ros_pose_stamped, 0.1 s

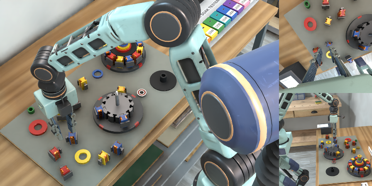R 491 113 101, 0 -1 -100, -21 -98 1, 30. Base. Camera -115 505 1106, 41 -49 -77, -77 -64 0
pose: {position: {x: 0.4908, y: 0.1131, z: 0.1011}, orientation: {x: 0.994, y: -0.107, z: 0.001, w: 0.006}}
gripper: {position: 0.0303}
base: {forward: 0.0000, left: 0.0000, turn_left: 0.000}

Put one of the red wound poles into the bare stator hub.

pose: {position: {x: 0.4916, y: 0.1528, z: 0.0991}, orientation: {x: 0.998, y: -0.063, z: 0.001, w: 0.000}}
base: {forward: -0.0001, left: -0.0001, turn_left: 0.000}
